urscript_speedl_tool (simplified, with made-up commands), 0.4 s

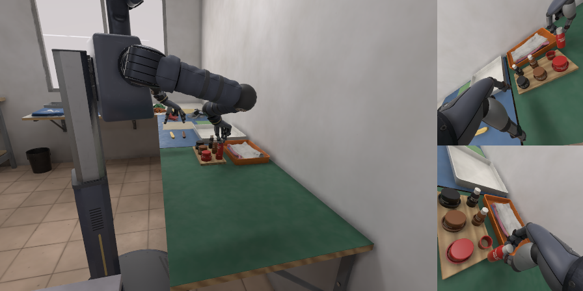R 27 379 1178, 8 100 3, 58 -7 81, 11, tips 15 34 124, 24 63 126, 6 57 124, -10 43 56, -22 42 51. L -255 321 1355, 0 100 0, -90 0 -43, 96, tips 15 11 123, 24 -101 126, 6 -104 126, -10 -40 66, -21 -39 59. Base. Camera 522, 1 33 95, 100 -3 0

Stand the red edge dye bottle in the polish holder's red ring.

right: speedl(in_tool([0.057, 0.054, 0.009, 0.01, 0.00, -0.01]), a=5)
right: rq_move(255)
right: set_thumb([0.000, 0.000, 0.000])
right: set_index([0.000, 0.000, 0.000])
right: set_middle([0.000, 0.000, 0.000])
right: set_ring([0.000, 0.000, 0.000])
right: set_little([0.000, 0.000, 0.000])
left: speedl(in_tool([0.000, 0.000, 0.000, 0.00, 0.00, 0.00]), a=5)
left: rq_move(0)
left: set_thumb([0.000, 0.000, 0.000])
left: set_index([0.000, 0.000, 0.000])
left: set_middle([0.000, 0.000, 0.000])
left: set_ring([0.000, 0.000, 0.000])
left: set_little([0.000, 0.000, 0.000])
set_base([0.000, 0.000, 0.000])
